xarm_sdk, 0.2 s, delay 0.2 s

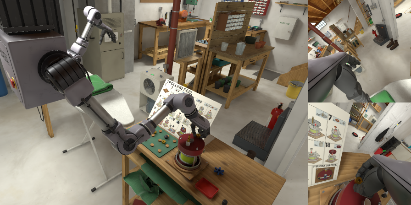R 556 -467 158, 0 1 -100, 70 -72 -1, 16, tips 15 31 124, 22 62 125, 5 62 124, -12 42 56, -28 40 51. L 592 424 415, 0 0 -100, -100 0 0, 96, tips 15 12 123, 26 -105 124, 5 -106 125, -16 -106 122, -40 -102 103. Base. Camera -188 -869 805, 61 61 -51, 73 -68 7
right.set_servo_cartesian([555.8, -467.0, 157.7, -179.5, -0.4, 44.3])
right.set_gripper_position(143)
right.move_thumb(14.9, 31.1, 123.9)
right.move_index(21.8, 62.4, 125.0)
right.move_middle(5.0, 62.1, 124.4)
right.move_ring(-11.7, 42.3, 56.1)
right.move_little(-27.6, 39.5, 51.0)
left.set_servo_cartesian([592.4, 424.5, 415.3, -180.0, 0.0, -90.0])
left.set_gripper_position(850)
left.move_thumb(15.0, 12.0, 123.1)
left.move_index(25.9, -105.4, 124.4)
left.move_middle(5.0, -106.2, 125.3)
left.move_ring(-16.1, -106.4, 121.7)
left.move_little(-39.7, -102.0, 103.2)
base.move(0.0, 0.0, 0.0)

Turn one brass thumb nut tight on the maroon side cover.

right.set_servo_cartesian([557.2, -466.6, 157.5, -180.1, 0.3, 2.1])
right.set_gripper_position(139)
right.move_thumb(14.8, 30.2, 123.7)
right.move_index(21.8, 63.6, 125.0)
right.move_middle(5.0, 62.6, 125.2)
right.move_ring(-11.6, 42.2, 56.2)
right.move_little(-27.5, 39.9, 50.8)
left.set_servo_cartesian([592.7, 424.5, 415.3, -180.0, 0.0, -90.0])
left.move_thumb(15.0, 11.9, 123.1)
base.move(0.1, -0.1, 0.0)
